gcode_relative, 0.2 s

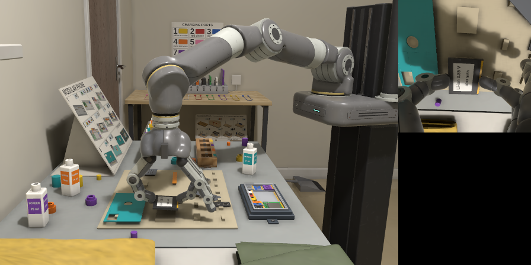R 730 366 44, 0 -1 -100, -97 26 0, 47, tips 0 -36 159, 30 103 173, 0 34 162, -30 103 172. Camera 914 1213 407, -29 -93 -23, -96 29 2

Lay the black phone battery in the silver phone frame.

G91 G1 X-25.2 Y-2.5 Z1.0 A0.2 B0.1 C0.0 S32.4
